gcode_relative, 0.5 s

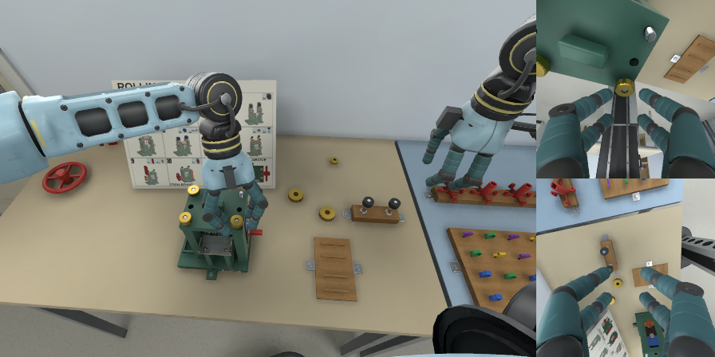R 332 -401 1129, 1 0 -100, -86 50 0, 36, tips 19 -26 131, 19 26 131, -19 26 131, -19 -26 131. L 372 -36 1062, -42 1 -91, -1 -100 0, 31, tips 19 24 131, 19 -23 131, -19 -24 131, -19 23 131. Base. Camera 126 -23 1486, 60 -17 -78, -28 -96 0

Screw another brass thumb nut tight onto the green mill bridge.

T1 G91 G1 X0.0 Y0.0 Z0.0 A0.0 B0.0 C0.0 S35.6
T2 G91 G1 X10.7 Y-10.2 Z-0.4 A-0.3 B0.0 C62.4 S30.6
